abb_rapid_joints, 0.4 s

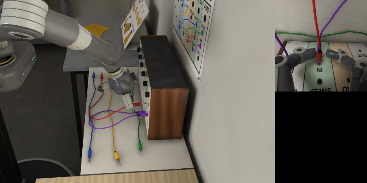R joints 53 63 62 126 -119 46 -26, 581 33 94, 37 10 -92, -11 99 7, 19, tips 0 -22 158, 30 124 157, 0 20 160, -30 125 157. Torso joints 838. Camera 563 -949 835, 3 82 -57, 100 -2 3
MoveAbsJ [52.6,62.6,61.7,125.8,-119.0,46.1,-25.8], vmax, fine, tool0;
g_MoveTo 19.0;
Set_thumb [0.0,-22.1,157.8];
Set_index [30.3,124.4,157.2];
Set_middle [0.0,20.2,160.0];
Set_ring [-30.3,124.9,156.8];
Set_torso [837.6];

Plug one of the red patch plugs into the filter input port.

MoveAbsJ [53.5,65.1,61.7,127.9,-132.0,48.3,-16.1], vmax, fine, tool0;
Set_thumb [0.0,-22.3,157.9];
Set_index [30.3,124.7,156.9];
Set_middle [0.0,20.0,159.9];
Set_ring [-30.3,124.1,156.8];
Set_torso [838.6];
